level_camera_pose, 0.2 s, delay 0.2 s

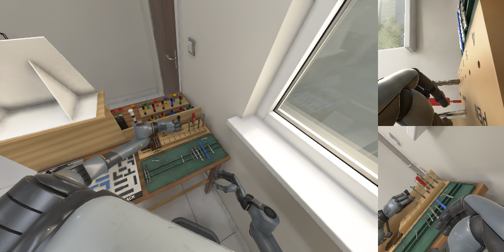R 126 607 209, -95 17 26, 29 16 94, 30, tips 17 23 123, 26 70 125, 6 70 124, -15 70 121. L -72 587 542, 48 43 76, -87 33 37, 9, tips 17 -29 124, 25 -64 126, 6 -44 72, -13 -40 64. Base. Head 20 48. Camera 665, 0 74 67, 100 0 0
R531652302405517526529516594030t500500500i500500500m500500500r500500500 L482647385548543576413533537009t500500500i500500500m500500500r500500500 B500500500 E500500

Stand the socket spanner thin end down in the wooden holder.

R531652302405517526529516594031 L482646385i500500499m500500503r500500502
